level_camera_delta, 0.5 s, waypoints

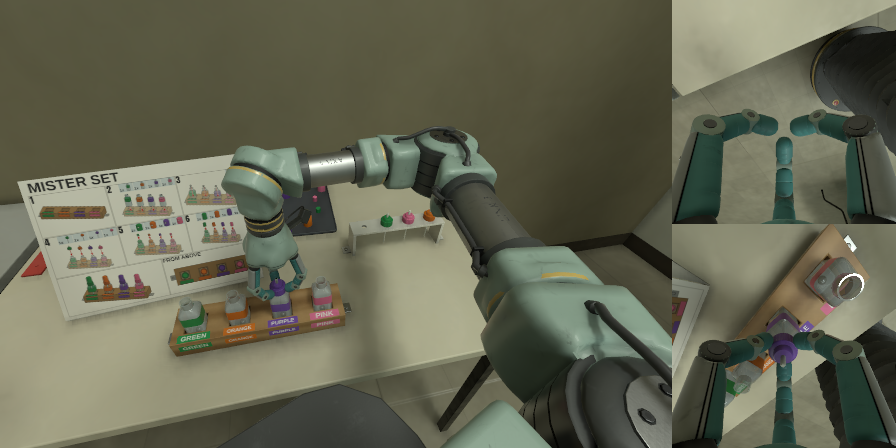R -111 453 359, 0 100 0, 39 0 -92, 26, tips 0 -21 146, 18 9 146, -18 11 146. L -438 365 84, 0 100 0, 94 0 35, 15, tips 0 16 132, 14 -8 132, -14 -8 132. Base. Camera 571, 0 64 77, 100 0 0

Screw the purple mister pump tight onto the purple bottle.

R499501500501645500485t500507497i488496496m512493494 L500500500500500500499t500500500i500500500m500500500 B500500500
